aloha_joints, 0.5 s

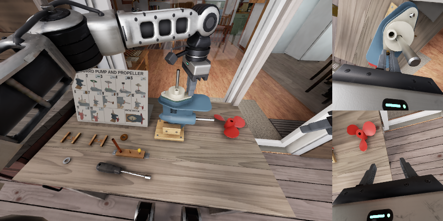R joints 135 103 -120 121 -98 88 19, 357 -439 232, 34 0 -94, 0 -100 0, 66. L joints 103 0 -93 66 103 -93 -8, 476 -52 267, 0 -1 -100, 96 28 0, 9. Torso joints 375. Base. Head 5 45. Camera 121 7 511, 71 6 -71, 9 -100 0
[1.801, 0.005, -1.617, 1.151, 1.802, -1.615, -0.145, 0.08, 2.352, 1.800, -2.093, 2.111, -1.703, 1.535, 0.338, 0.60, 0.375, 0.000, 0.000, 0.000, 0.089, 0.783]

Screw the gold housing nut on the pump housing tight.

[1.769, 0.013, -1.566, 1.171, 1.750, -1.647, -0.853, 0.22, 2.351, 1.800, -2.094, 2.111, -1.703, 1.534, 0.338, 0.60, 0.375, 0.000, 0.000, 0.000, 0.089, 0.783]
